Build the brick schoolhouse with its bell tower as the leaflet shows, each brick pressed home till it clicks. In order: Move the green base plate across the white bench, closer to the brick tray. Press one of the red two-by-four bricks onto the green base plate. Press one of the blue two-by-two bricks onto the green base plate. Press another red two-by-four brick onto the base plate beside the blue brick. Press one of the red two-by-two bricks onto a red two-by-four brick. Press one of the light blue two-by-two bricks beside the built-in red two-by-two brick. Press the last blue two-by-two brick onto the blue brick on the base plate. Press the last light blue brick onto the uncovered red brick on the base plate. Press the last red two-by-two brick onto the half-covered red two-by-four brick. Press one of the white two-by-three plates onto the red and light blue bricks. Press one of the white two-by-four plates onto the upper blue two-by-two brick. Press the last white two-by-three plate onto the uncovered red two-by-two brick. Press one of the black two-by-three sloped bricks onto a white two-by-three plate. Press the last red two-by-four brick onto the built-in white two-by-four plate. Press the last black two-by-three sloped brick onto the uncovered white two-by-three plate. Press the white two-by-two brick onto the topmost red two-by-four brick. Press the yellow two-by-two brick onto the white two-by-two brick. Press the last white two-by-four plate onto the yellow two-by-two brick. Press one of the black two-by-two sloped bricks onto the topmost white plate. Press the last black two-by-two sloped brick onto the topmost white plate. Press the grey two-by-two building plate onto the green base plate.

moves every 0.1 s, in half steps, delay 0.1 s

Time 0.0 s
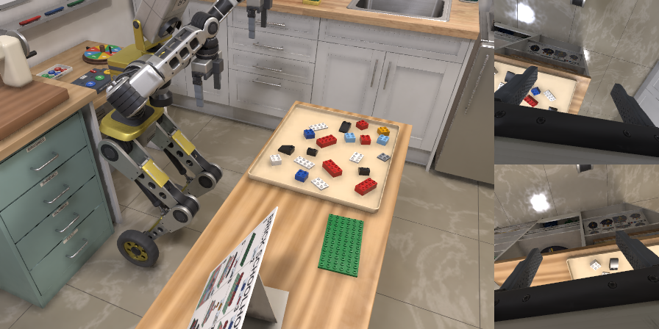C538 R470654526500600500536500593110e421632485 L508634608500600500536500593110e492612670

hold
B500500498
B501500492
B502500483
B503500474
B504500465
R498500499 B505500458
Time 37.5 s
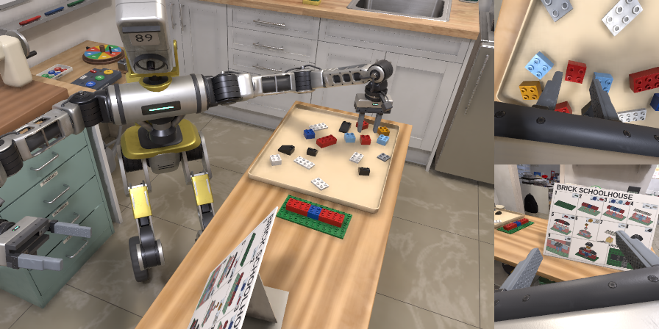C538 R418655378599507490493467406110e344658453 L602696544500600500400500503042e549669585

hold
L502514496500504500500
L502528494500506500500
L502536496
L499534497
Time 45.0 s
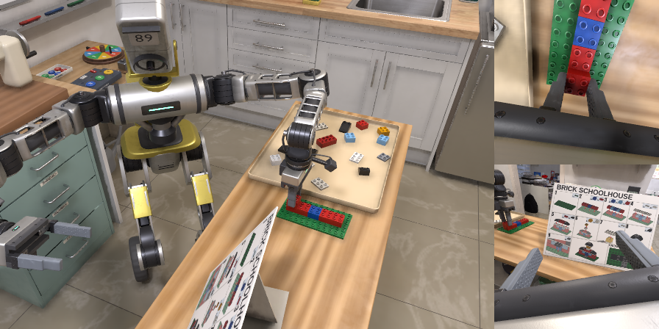C538 R418655378599507490493467406110e344659453 L532699459500600500456500410031e549646530

hold
hold
L499500502502500501514
L499500502500500500513
hold
hold
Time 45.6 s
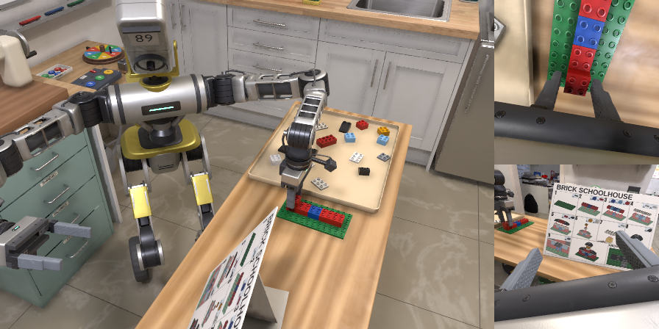C538 R418654378599507490493467406110e344658453 L532699460500600500456500410044e549646530

L500496500e498492499
L500480500e496486498
L502464501
L507458509500498500500
L515462522500496500500
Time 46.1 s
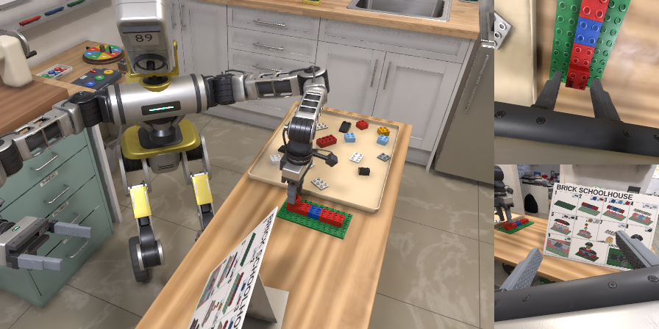C538 R418655378599507490493467406110e344658453 L532693460500600500456500410044e549643531

L529472543500492500500
L544480565502488501500
L556486586502486501500
L562492597500484500500
L565498602500482500500
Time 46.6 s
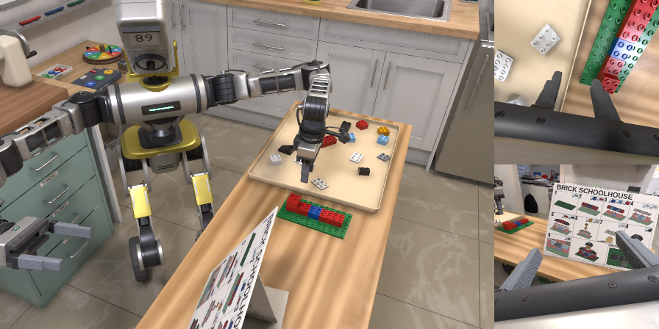C538 R418655378599507490493467406110e344658453 L545688479500600500466500406044e554647549

L566500603500482500500
L569502602501482498500
L568504604503482499500
L568506604502482501500
L565508600500484500500
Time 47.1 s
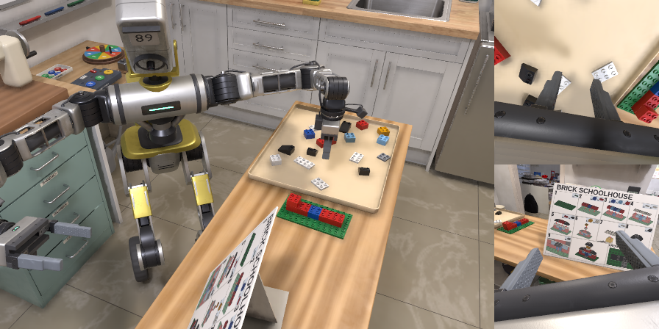C538 R418655378599507490493467406110e344658453 L563689507499600500483499401044e553660573

L558508588501486498500
L550506576503486499500e484520547
L548506571503486499500e483506545
L555508583501486498500e478502550
L562512593500484500500e473506552
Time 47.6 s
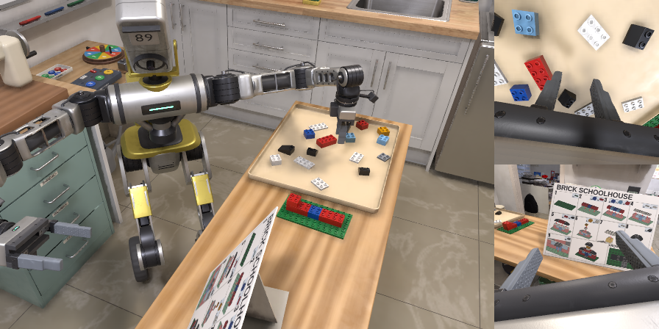C538 R418655378599507490493467406110e344658453 L577691529500600500496500400044e548666588

L558516588500484500500e476496546
L547518573500488500500e478480541
L534520552501492498500e483480530
L521520531501494498500e490484518
L510514513e493492510
